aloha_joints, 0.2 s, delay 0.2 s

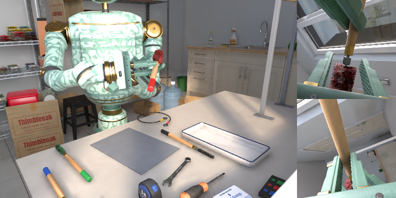R joints 63 5 -42 62 136 -60 44, 605 103 340, 9 99 6, -20 8 -98, 15. L joints 26 -3 -38 99 53 78 -68, 546 131 352, 71 48 52, 8 67 -74, 46. Torso joints 304. Base. Camera 1294 -78 462, -93 22 -31, 24 97 -2
[0.456, -0.049, -0.665, 1.724, 0.917, 1.364, -1.181, 0.42, 1.106, 0.088, -0.729, 1.090, 2.365, -1.041, 0.763, 0.14, 0.304, 0.000, 0.000, 0.000]

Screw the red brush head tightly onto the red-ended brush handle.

[0.451, -0.118, -0.641, 1.724, 0.930, 1.396, -1.218, 0.42, 1.105, 0.088, -0.730, 1.091, 2.365, -1.040, 0.764, 0.00, 0.304, 0.000, 0.000, 0.000]
